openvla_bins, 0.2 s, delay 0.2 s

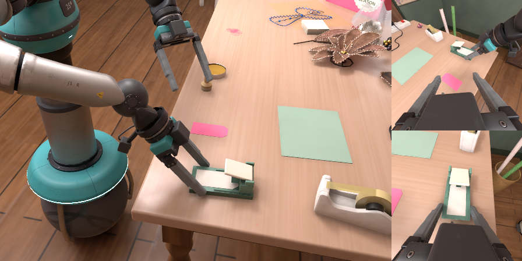R 13 95 769, 58 67 46, -12 62 -77, 68. L -10 -115 852, 35 93 -9, -87 29 -40, 80. Camera 581, 3 -77 -64

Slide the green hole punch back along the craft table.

148 138 117 129 119 119 197 128 128 128 128 128 128 255
